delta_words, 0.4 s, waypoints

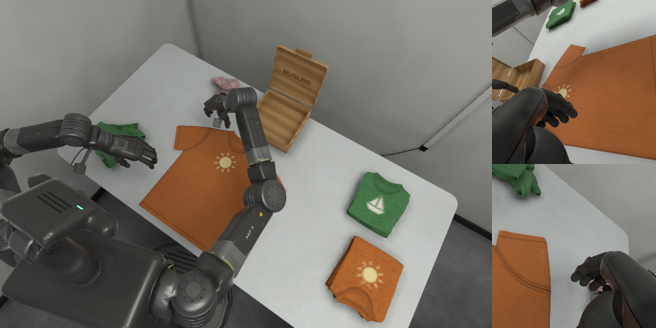R -111 951 602, 0 100 0, -79 0 61, 70, tips 15 6 125, 21 90 126, 4 92 125, -12 92 122, -28 93 108. L -356 891 395, 0 100 0, -100 0 0, 65, tips 15 -10 125, 21 -89 126, 4 -91 126, -12 -92 121, -28 -93 108. Base. Camera 1072, -1 91 41, 100 1 0

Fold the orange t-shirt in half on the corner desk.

R left 3 down 19 away 1 ccw 1 close 14t500506499i500495500m500494500r500496500l500497501 L right 3 down 38 near 47 cw 17 open 2t500502499i500502499m500502499r500505500l500504502 B500500500
